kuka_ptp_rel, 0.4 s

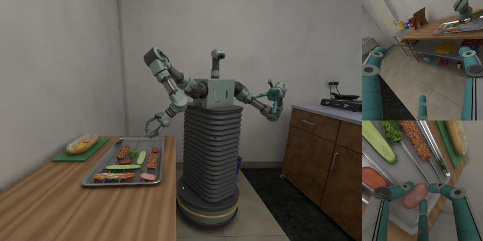R joints -11 124 -35 138 -137 93 25, 138 -579 83, -37 -60 -71, -93 16 34, 34, tips 0 -27 147, 17 10 145, -23 15 147. L joints 43 38 -14 131 -109 82 -114, 416 78 257, 24 -93 -26, -95 -28 12, 142, tips 0 82 147, 71 -41 147, -71 -41 147. Torso joints 273. Base. Camera 1011 -936 389, -81 53 -24, 54 84 1

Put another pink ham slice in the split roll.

R: PTP_REL {A1 1.46, A2 0.86, A3 -1.34, A4 2.41, A5 -0.81, A6 0.26, A7 1.72}
R: GRIP(19.2)
L: PTP_REL {A1 -1.16, A2 1.02, A3 1.97, A4 1.56, A5 1.24, A6 -0.14, A7 0.17}
SET_base({forward 54.3, left -49.1, turn_left -4.61})
